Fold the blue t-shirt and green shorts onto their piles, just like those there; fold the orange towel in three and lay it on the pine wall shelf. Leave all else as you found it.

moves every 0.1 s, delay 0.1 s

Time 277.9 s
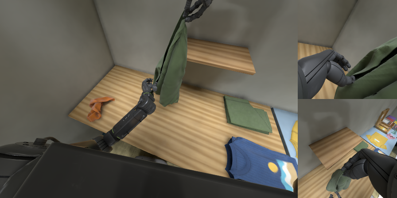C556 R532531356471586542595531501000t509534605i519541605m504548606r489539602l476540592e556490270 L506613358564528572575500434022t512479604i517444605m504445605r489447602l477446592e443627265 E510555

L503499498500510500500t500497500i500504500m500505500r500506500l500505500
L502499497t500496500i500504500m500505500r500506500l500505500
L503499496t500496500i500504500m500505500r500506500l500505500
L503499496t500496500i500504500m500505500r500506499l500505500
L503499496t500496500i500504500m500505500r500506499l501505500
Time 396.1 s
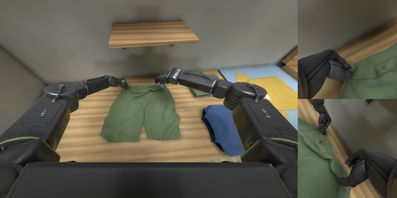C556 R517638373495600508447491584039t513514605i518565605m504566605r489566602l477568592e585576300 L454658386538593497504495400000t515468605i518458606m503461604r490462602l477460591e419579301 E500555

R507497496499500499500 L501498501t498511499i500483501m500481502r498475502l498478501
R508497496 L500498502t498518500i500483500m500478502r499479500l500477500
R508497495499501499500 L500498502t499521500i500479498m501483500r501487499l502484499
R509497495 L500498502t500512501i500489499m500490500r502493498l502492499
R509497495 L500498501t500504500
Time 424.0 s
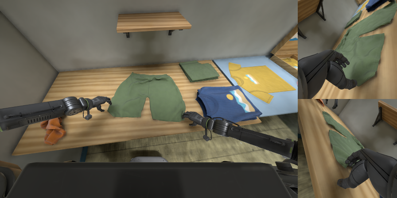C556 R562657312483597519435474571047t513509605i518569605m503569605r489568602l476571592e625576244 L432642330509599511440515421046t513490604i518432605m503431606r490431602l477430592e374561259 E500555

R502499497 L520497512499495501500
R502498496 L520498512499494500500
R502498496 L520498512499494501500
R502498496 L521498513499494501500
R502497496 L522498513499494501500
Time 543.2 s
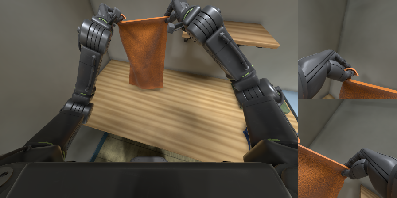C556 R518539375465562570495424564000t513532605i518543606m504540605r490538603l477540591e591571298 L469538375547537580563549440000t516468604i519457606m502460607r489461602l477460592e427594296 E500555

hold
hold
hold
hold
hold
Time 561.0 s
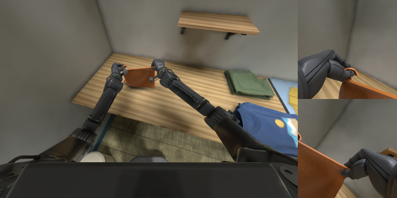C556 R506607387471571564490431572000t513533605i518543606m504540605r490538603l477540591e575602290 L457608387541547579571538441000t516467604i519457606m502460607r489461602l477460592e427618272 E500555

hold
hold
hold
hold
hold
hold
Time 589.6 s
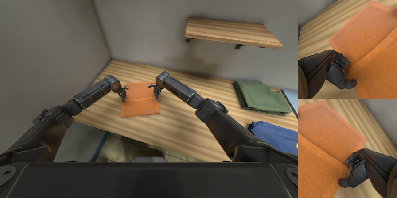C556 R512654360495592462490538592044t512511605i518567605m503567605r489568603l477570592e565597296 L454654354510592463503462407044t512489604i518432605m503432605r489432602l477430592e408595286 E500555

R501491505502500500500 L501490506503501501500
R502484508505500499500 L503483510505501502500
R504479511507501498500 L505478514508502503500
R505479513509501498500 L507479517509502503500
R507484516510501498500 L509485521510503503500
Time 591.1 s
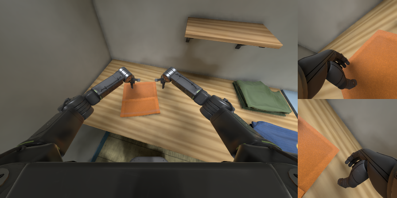C556 R527647383500600496496504600044t512511605i518567605m503568605r489568603l477570592e569593297 L469647382500600496497496400044t513489604i518432605m503432605r489432602l477430592e426592297 E500555

R507499505
hold
hold
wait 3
R499498499 L499500499
hold
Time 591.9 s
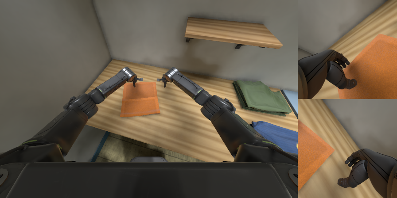C556 R529647385500600500496500600044t512511605i518567605m503568605r489568603l477570592e570593297 L472647385500600500497500400044t513489604i518432605m503432605r489432602l477430592e431592298 E500555

L499499499
hold
R500499498
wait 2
B503502502
B513507508
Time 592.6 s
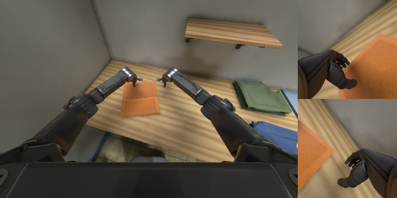C556 R529647385500600500496500600044t512511605i518567605m503568605r489568603l477570592e570593297 L472647386500600500497500400044t513489604i518432605m503432605r489432602l477430592e430592298 E500555

B525514516
B532519521
B532519522
B525515517
B513507508
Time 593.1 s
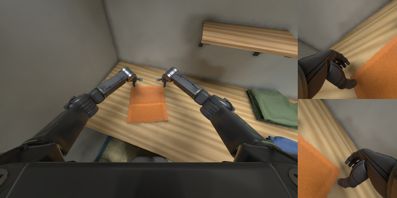C557 R529647385501600500496501600044t512511605i518567605m503568605r489568603l477570592e571593294 L472648385500600499497499400044t513489604i518432605m503432605r489432602l477430592e433592296 E500555

hold
hold
hold
hold
hold
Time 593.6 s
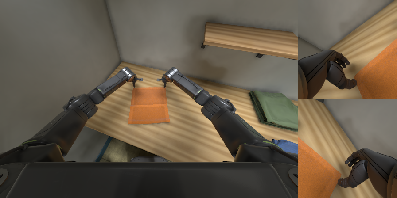C556 R529646386500600500496500600044t512511605i518567605m503568605r489568603l477570592e569594298 L471646386499600500497500400044t513489604i518432605m503432605r489432602l477430592e429592299 E500555

hold
hold
hold
hold
hold
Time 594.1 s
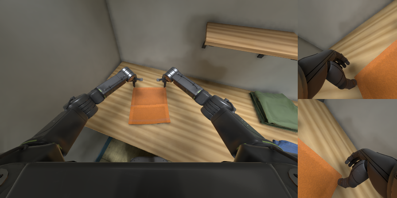C556 R529646385500600500496500600044t512511605i518567605m503568605r489568603l477570592e570593297 L472647386500600500497500400044t513489604i518432605m503432605r489432602l477430592e430592299 E500555

hold
hold
R501503500 L501503499
R501508502 L501508500
R501513503 L502513501
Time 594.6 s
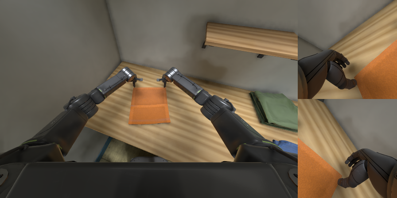C556 R529647385500600500496500600044t512511605i518567605m503568605r489568603l477570592e570593297 L472647386500600500497500400044t513489604i518432605m503432605r489432602l477430592e431592298 E500555

R501515504 L502515502
R501517504 L502517502
R501518503 L501518501
R501519501 L501518501
R501518500 L500518500
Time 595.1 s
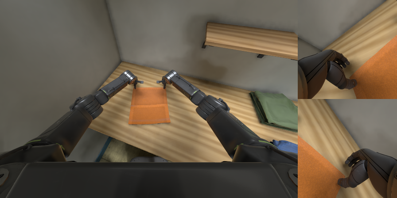C556 R530654388500600500496500600044t512511605i518567605m503568605r489568603l477570592e565594298 L473654387500600500497500400044t513489604i518432605m503432605r489432602l477430592e435593299 E500555

R500516499 L500516499
R500514499 L499514499
hold
hold
hold
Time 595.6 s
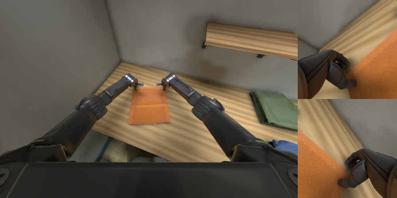C556 R530660388500600500496500600044t512511605i518567605m503568605r489568603l477570592e561595299 L473660388500600500497500400044t513489604i518432605m503432605r489432602l477430592e440595299 E500555

R501503499 L500502499
Lt500501501
hold
R500502498t500505500i500495500m500495500r500495500l500496500 L499502498t500495500i500505500m500505500r500505500l500506500
R500502497 L499502497
R500502496i500495500m500495500r500495500l500496500 L499502496i500505500r500505500l500506500
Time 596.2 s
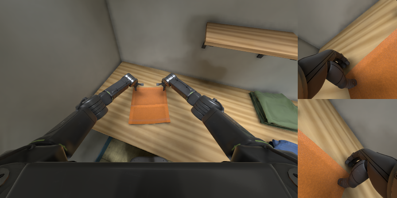C556 R530660389500600500496500600043t512511604i518566605m503567605r489567603l477569592e560595299 L473660388500600500497500400042t512488605i518433605m503433605r489433602l477432592e440594300 E500555

R501503495t500505500i500495500m500495500r500494500l500496500 L499502496t500496500i500505500m500504500r500505500l500506500
R501503495i500495500m500495500r500494500l500496500 L499502496t500496500i500505500m500504500r500505500l500505500
R501502495t501504500i500495500m500495500r500494500l500496500 L499502495t500496500i500505500m500504500r500505500l500505500
R501502495t501504500i500495500m500495500r500494500l500495500 L499502495t500496500i500505500m500504500r500505500l500505500
R501502495t500504500i500495500m500495500r500494500l500495500 L500502495t500496500i500505500m500504500r500505500l500505500
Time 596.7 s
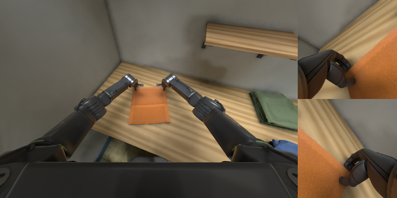C556 R530660387500600500496500600029t512517604i518558605m503558605r489558603l477562592e562596298 L473660387500600500497500400030t513483604i518442605m503441605r489441602l476441592e439595299 E500555

R501502495t500504500i500495500m500495500r500494499l500495500 L500502495t500497500i500505500m500504500r500505500l501505500
R500502495t500504500i500495500m500495500r500494499l500495500 L499502495t500497500i500505500m500504500r500505500l501505500
R501502495t500504500i500495500m500495500r500494500l500494500 L499502495t500497501i500505500m500504501r500505500l500505500
R501502495i500495500m500494500l500494500 L499502495t500497501i500506500m500504501r500505500l500505500
R501502495t500503501i500495500m500494500r500495500l500494500 L499502495t500497501i500506500m500505500r500505500l500505500
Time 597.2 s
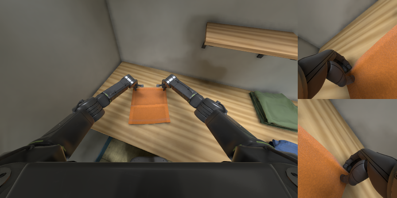C556 R530660385500600500496500600016t512522604i518551605m503551606r489548602l476554592e564597297 L472660385500600500497500400017t513478604i518449606m503447605r489449602l477449592e436596298 E500555

R501502495t500503501i500494500m500494500r500494500l501494500 L499502494t500496500i500506499m500506499r500505500l500505500
R500502495t500503501i500494500m500494500r500494500l501494500 L499502494t500496500i500507499m500506499r500505500l500505500
R500503495t500504500i500494499m500494499r500494500l500494500 L499503495t500496500i500507499m500505500r500505500l500505500
R501503495t500505500i500493498m500494499l500494500 L499502496t500496500m500505500r500505500l500505500
R501503496t500505500l500495500 Lt500496500i499502499m500505500r500505500
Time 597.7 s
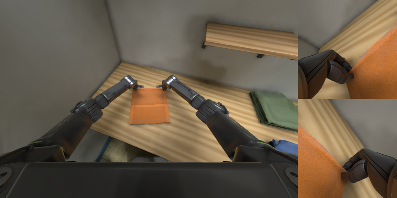C556 R530660384500600500496500600004t512528604i518545606m503543606r489541603l477546592e566598296 L472660383500600500497500400005t513472604i518455606m503454605r489456602l476456592e434597297 E500555

Rt500503500i499498499m500497499 L500503497t500494500m500506500r500504500
Rt501512496i498491497m501494497 Lt500498499i499502499
Rt503523490i497484493m501490495 Lt501486495i499511496m501505497
Rt504530485i497480491m502488494 Lt503475490i498517493m501508496
Ri497481491 Lt504467484i498520490m501509494
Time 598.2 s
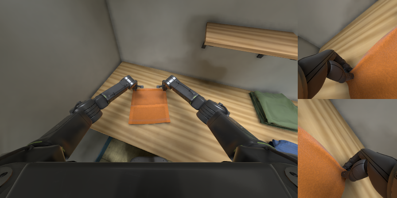C556 R530660383500600500496500600000t512530605i518543606m502542607r489538602l477540592e566598296 L472660383500600500497500400002t512472605i517457606m503458606r489461602l476460592e434597296 E500555

Rt504531485
Rm503490494
Rt504530485
L499502499
R501500499500500501500 L499500499
R501496499501500501500 L499497499501500499500
R501493498502500501500 L499493498502500499500
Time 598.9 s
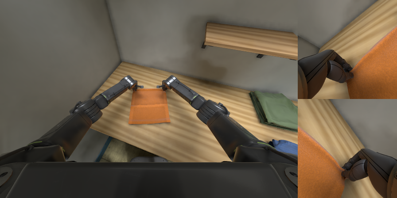C556 R530660383500600500496500600000t513531604i518543606m502540606r489538602l477540592e566598296 L473660383500600500497500400000t512470605i518457606m501458606r489462602l476460592e434598297 E500555

R500490497502500501500 L499490496503500499500
R500487495503500501500 L499487494503500499500t504469485
R500485493503500501500 L499485493503500498500
R500484493503500502500 L499484493
R500483492503500502500 L499483492503500498500
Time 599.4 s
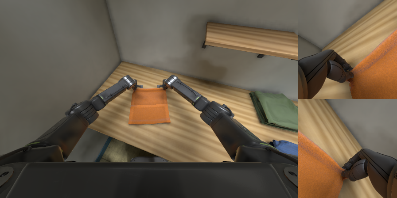C556 R530656382499600503496497600000t513532604i518543606m502540606r489538602l477540592e571599293 L472656381502600504497504400000t513470605i518457606m501458605r489462602l476460592e429598294 E500555

R501482491503500502500e516498496 L500482491504501498500e484497496
R501480489504500502500 L500480488505501498500
R500478485506499502500 L499478484505501499500
R501476481507499501500 L499476480506501499500
R501475477507499501500 L499474476507501499500
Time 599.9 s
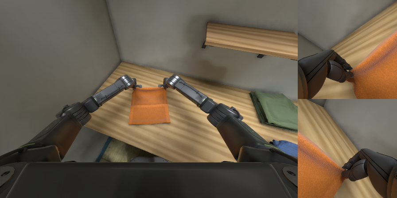C556 R530649378496600509496491600000t513532604i518543606m502540606r489538602l477540592e578599290 L472648377504599509496509401000t513469605i518457606m501458605r489462602l476460592e421598291 E500555

R501476473507499501500 L499474473508501498500
R500477470508499502500 L499476470508501498500
R500480467508499501500 L499480467508501499500
R500483464508499501500 L499483463507501499500
R500486462507499501500 L499485460507500499500
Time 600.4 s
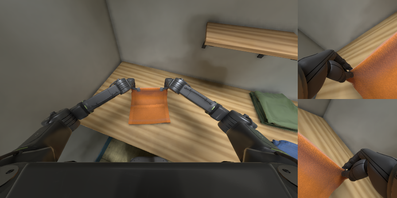C556 R530639368494598520495480598000t513532604i518543606m502540606r489538602l477540592e589601283 L472638367506598520495521402000t513469604i518456606m501458606r489462602l476460592e411599284 E500555

R500489459507500501500e520504477 L500487458507500499500e480504478
R500491458507500501500 L500490456507500500500e481504477
R500495457507500500500 L500495455507500500500e483505476
R500499456507500500500 L500500454507500500500e485507473
R500505455507500500500 L500506453507500500500e486509471
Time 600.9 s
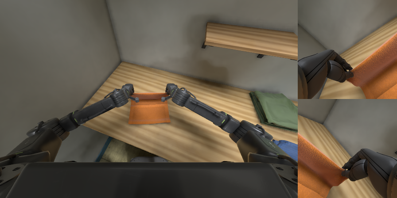C556 R530634352493595531495469595000t513532604i518543606m502540606r489538602l477540592e597603272 L472633350507595531495531405000t513469604i518456606m501458606r489462602l476460592e402602274 E500555

R500510455507500501500 L499510453507500500500e488509469
R500514456507500500500 L499515455507500499500e490510469
R500517459506500500500 L500517458507500499500e492509470
R500517464506500500500 L500518463506500500500
R500517469506500500500 L500518468506500500500
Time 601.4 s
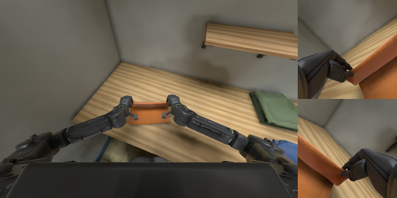C556 R530638334493591540495459591000t513532604i518543606m502540606r489538602l477540592e602606259 L472637332507591540496541409000t513468604i518456606m501458606r489462602l476460592e397605262 E500555

R500517474506501500500 L500517473505499500500
R500517478505501500500 L500518477505499500500
R500517481504501500500 L500517480504499501500
R500517483504501500500 L500517483504499501500
R500516485504501499500 L500516485504499501500
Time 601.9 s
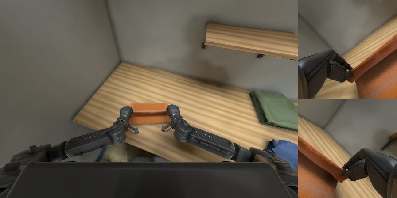C556 R530644325493588547496453588000t513532604i518543606m502540606r489538602l477540592e603609250 L472644322507588547496547412000t513468604i518456606m501458606r489462602l476460592e397609253 E500555

R500515488504501499500 L500516487504499500500
R500514490504501499500 L500515489503499500500
R500512492i497480490 L500513492503499500500
R499508494502500500500 L500509494
hold
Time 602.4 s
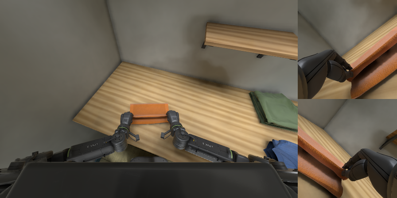C556 R530651319495585552496448585000t513532604i518543606m502540606r489538602l477540592e601612245 L472651316506585552497552415000t513468604i518456606m501458606r489462602l476460592e398611248 E500555

hold
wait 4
R501500500
hold
hold
hold
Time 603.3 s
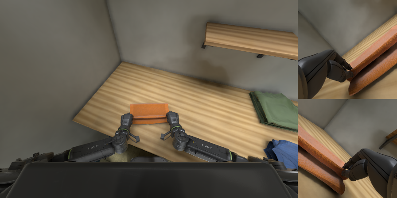C556 R530653319494585553496447585000t513532604i518544606m502541607r489538602l477540592e601612244 L472653316505585553497553415000t513468604i518456606m501458606r489462602l476460592e399612247 E500555

R500499498i497481491r500501500 L499499499i497521490
R500498497t502516493i499492497m501500498r499509502l497507502 L499498498t502483493i499509496m502500498r499491502l497492502
R500497496t500491500i500515501m500520501r498522502l497524502 L499497497t500509500i500484502m501482501r497474502l497478503
R500497496t500473500i500531500m500531499r500531501l499531500 L500497496t499527501i500471500m501472501r500467501l499469500
R500497496t500468500i499527499m501531499r500526499l503528497 L500497496t499532500i499474499m501473500r500476499l502474498
R500497496t500477500i499521498m502518498r502514498l503515497 L500497496t500523500i499480497r502489498
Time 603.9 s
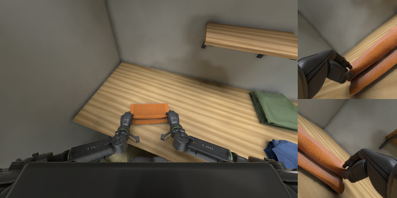C556 R530652318494585553496447585019t513525604i519556607m502557607r488558605l473560595e601612243 L472652315505585553497553415020t513475605i519443608m502443606r487440605l473440595e398612247 E500555

R500497496t500491499i499508498m501508499r501509498l502508498 L500497496t500509499i499492498m501491499r502493498l502492498
R500497496t500498500i499503499 L500497496r501495499l502495498
R500497496 L500497496
R500497496 L500497496
R500497496 L500497496
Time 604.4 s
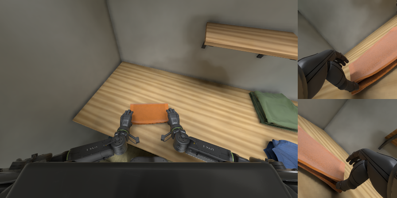C556 R530651317494585553496447585061t513503604i517576605m503576605r489576602l477576591e602611243 L472651314505585553497553415060t513497605i518424605m503424606r489425602l477425592e398611246 E500555

R500497496 L500497496l499497499
R500497496 L500497496
R500497496e502498502 L500497496
R500497496 L500497496
R500496496499500500500 L500497496499500500500
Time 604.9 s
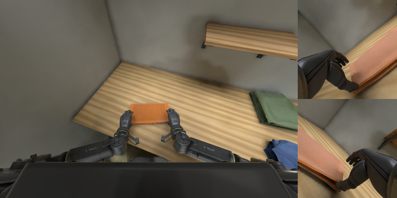C556 R530650316494585553496447585061t513503605i517576605m503576605r489576602l477576591e602611242 L472650313505585553497553415060t513497605i518424605m503424606r489424602l477424591e398611246 E500555

R499492498495500499500 L501493497495501501500
R498488499489500498500 L502489499489501502500e501500502
R496485500485499497500 L503485501485501503500e504503503
R496485499484498496500 L503484501484502504500e507505502
R497489499488498497500 L503488500488502503500
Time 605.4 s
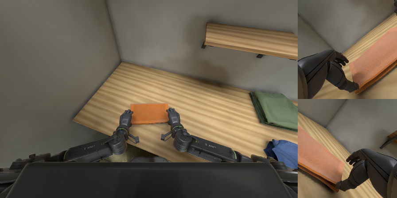C556 R530647315496590544496456590061t513503605i517576605m503576605r489576602l477576591e603610245 L472647312504590544496544410060t513497605i518424605m503424606r489424602l477424591e398611246 E500555

hold
R499497498
hold
hold
hold
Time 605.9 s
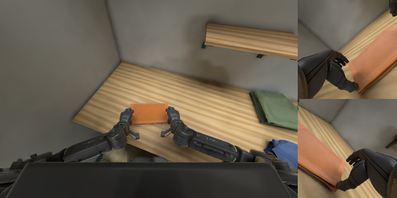C556 R529644314497594534493466594061t513503605i517576605m503576605r489576602l477576591e603609249 L473644312502594534493534406060t513497605i518424605m503424606r489424602l477424591e399612247 E500555

R500503500498500500500t500505500i500495500m500495500r500495500l500497500 L500502499498499500500t500495500i500505500m500505500r500504500l500503500
R499505499496500500500l500497500 L501505499497499500500e505505496
R499508499495500500500t500502500i500498500m500499500l500498500 L501509499495499500500t500498500i500501500m500501500r500504500e507507494
R498511499494499499500t500509500i500495500m500498500l500501499 L501511499494500500500t500492500i500505500m500502499e508507494
R498513499493499499500t500501500i500499500 L501513499493500500500t500499500i500501500m500501500l499497499
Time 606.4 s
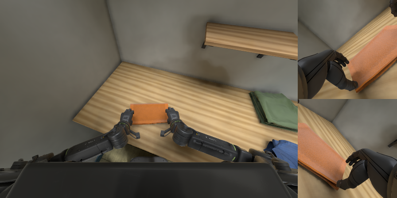C556 R529646314498595530493470595053t513507605i517572605m503572605r489571602l478571593e602610249 L473646312502595530494530405053t513494605i518428605m503428606r489428602l478430593e400613246 E500555

R498515499492499499500t500506500i500496500m500497500 L501515499492499501500t500494500i500504500m500503500l499497499
R499517500492499500500t500498500i500501500m500499500l499503499 L501517500492499501500t500502500i500499500m500501500
R499518500492499500500t500498500 L500518500492499501500
R500518500 L500518500m500499500
R500517499496500499500 L500518499497500500500
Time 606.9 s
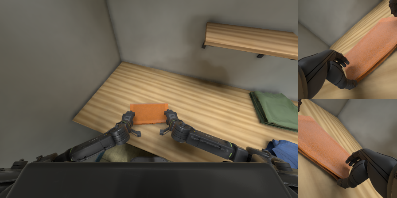C556 R528653314498598519491480598048t513509605i517570605m503570605r489571602l478570593e601610251 L473653311501598519495519402049t513491605i518430605m503430605r489429602l478430593e403615246 E500555

R500517499 L500517499
R500515499 L500515498499500500500
R500510499 L500510499
L500505499
Rm500501500
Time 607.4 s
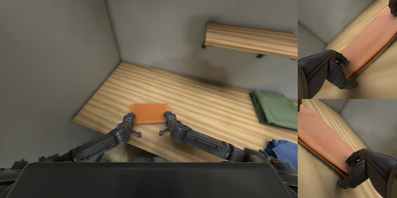C556 R528659314499599517491483598049t513509605i517570605m503570605r489571602l478570593e599612251 L473659311501598517495517402050t513492605i517430605m503429605r489429602l478430593e404616245 E500555

R500502499t500499500 Lm500501500
Ri501500500
Lt500501500
Rt500505500i500494500m500495500r500495500l499501499 Lt500495500i500506500m500505500r500505500l499499499
R500501501501500500500l499500499 L500501500501500500500l499499499
R500501501502500500500m500495500r500495500l499501499 L500501501m500505500r500505500l499499499
R500501502t500505500i500495500m500495500r500495500l499502498 L500501502502500500500t500495500i500505500m500505500r500505500l499498498
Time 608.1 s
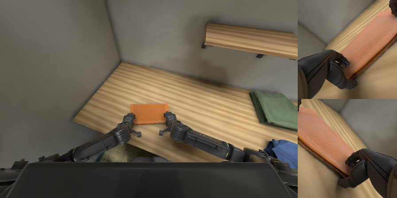C556 R528659314499599517491483598043t513511605i517567605m503567605r489567602l477568593e599612251 L473659312501598517495517402044t512489605i517433605m503432605r489433602l477432593e404616246 E500555

R500501501503500501500t500504500i500495500m500495500r500495500 L500501502503500500500t500496500i500505500m500505500r500505500
R500501501503500501500t500504500i500495500m500495500r500495500l500503499 L500501501504500500500t500496500i500505500m500505500r500506500l500497499
R500501501504500501500t500504500i500495500m500495500r500495500l500506499 L500501501504500500500t500496500i500505500m500505500r500506500l500494499
R499501501504500500500t500504500i500495500m500495500r500495500 L500501501504500500500t500495500i500505500m500505500r500506500
R499502501505500500500t500504500i500495500m500495500r500495500 L500501502505500500500i500505500m500505500r500506500
